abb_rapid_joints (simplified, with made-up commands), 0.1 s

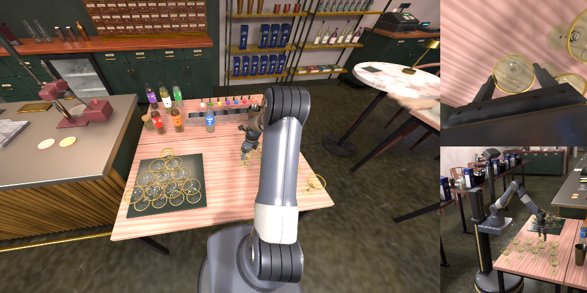R joints 11 49 82 5 47 -62, 554 -77 101, 5 5 -100, 74 -67 0, 81. Torso joints 545. Base. Head -7 48. Camera 20 144 777, 66 -8 -74, -12 -99 0
MoveAbsJ [10.6,49.5,81.6,4.9,46.9,-61.8], v10, fine, tool0;
g_MoveTo 81.2;
Set_torso [545.0];
Set_base [0.0,0.0,0.0];
Set_head [-7.0,48.0];

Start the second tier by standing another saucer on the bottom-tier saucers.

MoveAbsJ [10.5,48.1,81.6,4.8,48.4,-61.5], v60, fine, tool0;
g_MoveTo 78.6;
Set_base [0.0,0.1,0.0];
